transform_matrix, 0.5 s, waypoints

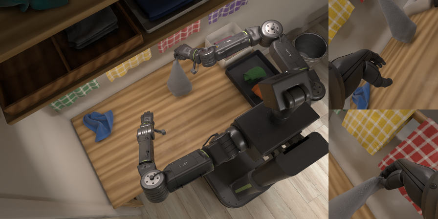R 579 112 1160, 37 15 -92, 84 36 40, 0, tips 14 40 101, 19 48 106, 3 46 104, -11 41 103, -24 44 92. L 421 386 988, 9 -5 -99, -90 42 -10, 42, tips 12 -12 104, 18 -67 105, 3 -67 105, -10 -67 102, -23 -69 92. Base. Camera -59 452 2288, 36 -11 -93, -52 -85 -10
right matrix: -0.389 0.843 0.373 0.579 0.921 0.357 0.153 0.112 -0.004 0.403 -0.915 1.160; gripper: 0.000; thumb: 0.014 0.040 0.101; index: 0.019 0.048 0.106; middle: 0.003 0.046 0.104; ring: -0.011 0.041 0.103; little: -0.024 0.044 0.092
left matrix: -0.426 -0.900 0.093 0.421 -0.905 0.423 -0.046 0.386 0.002 -0.103 -0.995 0.988; gripper: 0.042; thumb: 0.012 -0.012 0.104; index: 0.018 -0.067 0.105; middle: 0.003 -0.067 0.105; ring: -0.010 -0.067 0.102; little: -0.023 -0.069 0.092
base: 0.000 0.000 0.000

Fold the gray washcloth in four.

right matrix: -0.602 0.731 0.321 0.609 0.799 0.551 0.241 0.132 -0.001 0.402 -0.916 1.155; thumb: 0.017 0.063 0.087; index: 0.016 0.029 0.097; middle: 0.004 0.039 0.101; little: -0.024 0.043 0.092
left matrix: -0.426 -0.900 0.092 0.421 -0.905 0.423 -0.046 0.386 0.002 -0.103 -0.995 0.988; index: 0.018 -0.067 0.106; ring: -0.010 -0.068 0.102; little: -0.023 -0.069 0.091
